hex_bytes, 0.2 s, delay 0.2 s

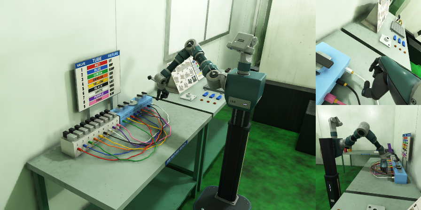R 45 877 2003, -20 98 -6, 51 15 85, 18, tips 16 24 106, 17 70 108, 7 43 71, -10 41 62, -22 40 56. Base. Camera 979, 2 42 91, 100 -4 0

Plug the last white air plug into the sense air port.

70B7CA6B67FC80D7FBD058008008008008008008008008008008008007FD801815800800800
